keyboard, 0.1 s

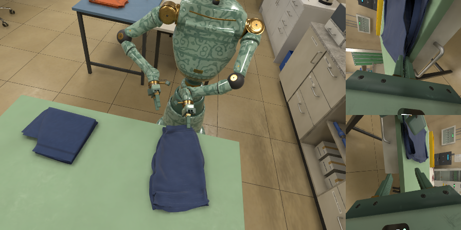R 39 905 874, 25 47 -85, 7 -88 -47, 60. L 222 936 768, 6 41 -91, -6 91 41, 4. Base. Camera 1756, 10 74 67, 99 -14 0

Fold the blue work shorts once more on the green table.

R> d3 f1 e1 L> d3 r1 w3 e1 x4
